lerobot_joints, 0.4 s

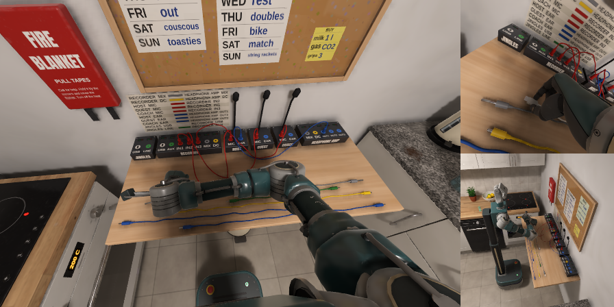R joints 55 8 -90 106 13 -93 101, 436 167 957, 7 17 -98, 100 -7 6, 3, tips 15 34 124, 16 60 125, 6 45 63, -10 42 56, -22 42 51. Torso joints 822. Base. Head -7 52. Camera 129 -10 1537, 62 -7 -78, -12 -99 0
{"j1.pos": 54.6, "j2.pos": 7.7, "j3.pos": -90.1, "j4.pos": 106.1, "j5.pos": 13.4, "j6.pos": -93.1, "j7.pos": 101.2, "grip.pos": 4, "thumb_x.pos": 14.8, "thumb_y.pos": 34.0, "thumb_z.pos": 124.3, "index_x.pos": 15.6, "index_y.pos": 59.7, "index_z.pos": 125.4, "middle_x.pos": 6.5, "middle_y.pos": 45.0, "middle_z.pos": 63.1, "ring_x.pos": -9.7, "ring_y.pos": 42.2, "ring_z.pos": 56.1, "little_x.pos": -21.9, "little_y.pos": 41.9, "little_z.pos": 51.1, "t1.pos": 822.3, "forward.pos": 0.0, "left.pos": 0.0, "turn_left.pos": 0.0, "pan.pos": -6.9, "tilt.pos": 51.6}

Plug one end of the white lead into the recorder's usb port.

{"j1.pos": 55.6, "j2.pos": -2.8, "j3.pos": -89.6, "j4.pos": 93.5, "j5.pos": 10.9, "j6.pos": -94.3, "j7.pos": 102.6, "grip.pos": 0, "thumb_x.pos": 15.8, "thumb_y.pos": 42.6, "thumb_z.pos": 121.3, "index_x.pos": 16.9, "index_y.pos": 51.6, "index_z.pos": 122.9, "middle_x.pos": 6.4, "middle_y.pos": 45.0, "middle_z.pos": 63.0, "ring_x.pos": -9.8, "ring_y.pos": 42.4, "ring_z.pos": 55.7, "little_x.pos": -21.7, "little_y.pos": 42.1, "little_z.pos": 51.3, "t1.pos": 822.1, "forward.pos": -0.1, "left.pos": -0.1, "turn_left.pos": 0.0, "pan.pos": -6.9, "tilt.pos": 51.6}
